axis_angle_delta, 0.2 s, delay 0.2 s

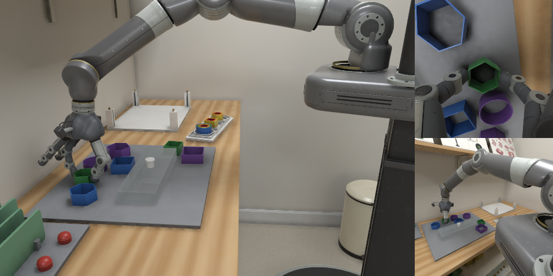R 707 377 45, 5 11 -99, 100 7 6, 51, tips 0 -38 176, 30 124 158, 0 36 178, -30 123 159. Camera -11 1010 472, 43 -83 -35, -89 -46 -1

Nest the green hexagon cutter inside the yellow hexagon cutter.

position: 0.0 -0.3 4.7; gripper: 3.5; thumb: 0.0 0.4 -0.1; index: 0.0 -0.8 0.7; middle: 0.0 -0.6 -0.1; ring: 0.0 -0.6 0.5
